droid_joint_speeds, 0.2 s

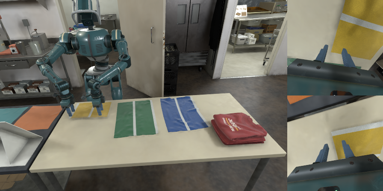R joints 77 16 -94 60 82 -77 -44, 568 -102 851, 2 0 -100, -100 0 -2, 43. L joints 75 14 -89 55 79 -80 -48, 574 102 852, -1 1 -100, -100 1 1, 45. Torso joints 423. Base. Camera 1471 401 1524, -85 0 -53, 3 100 -5

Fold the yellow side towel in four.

[0.16, 0.06, -0.03, 0.15, 0.11, -0.09, 0.07, 0.61, 0.12, 0.05, 0.04, 0.12, 0.05, -0.14, 0.05, 0.59, -0.003, 0.000, 0.000, 0.00]
